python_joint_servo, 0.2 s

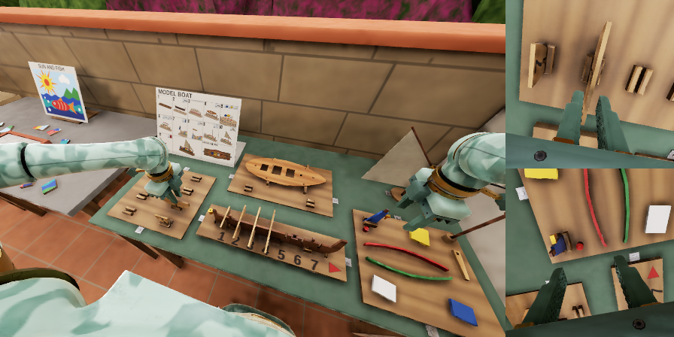R joints 98 59 -99 109 119 -99 -11, 453 -295 169, 0 0 -100, -100 -2 0, 55. L joints 73 77 -90 117 99 -86 -22, 371 375 71, 0 0 -100, 100 1 0, 16. Torso joints 347. Base. Head 17 47. Camera 139 23 571, 65 20 -73, 29 -96 0
right.servo_j([1.718, 1.028, -1.735, 1.899, 2.070, -1.727, -0.188])
right.gripper.move(0.055)
left.servo_j([1.273, 1.340, -1.573, 2.041, 1.728, -1.494, -0.380])
left.gripper.move(0.016)
torso.move(0.347)
base.move(0.000, 0.000, 0.000)
head.move(0.299, 0.824)

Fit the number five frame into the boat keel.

left.servo_j([1.226, 1.313, -1.587, 2.003, 1.669, -1.433, -0.401])
